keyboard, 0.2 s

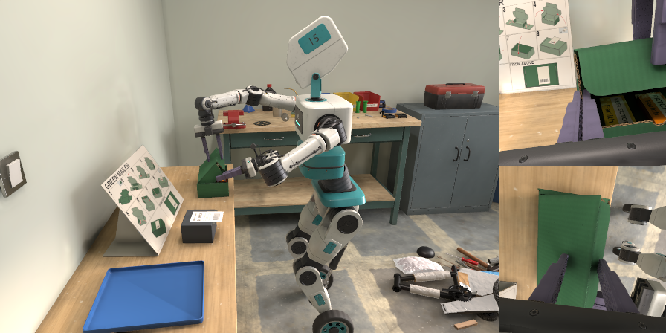R -176 546 1551, 14 99 1, 99 -14 5, 50. L -154 608 1450, -95 30 -7, -8 0 100, 2. Base. Camera 698, -1 36 93, 100 3 0

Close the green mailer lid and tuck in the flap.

R> a5 f2 x5 L> x2
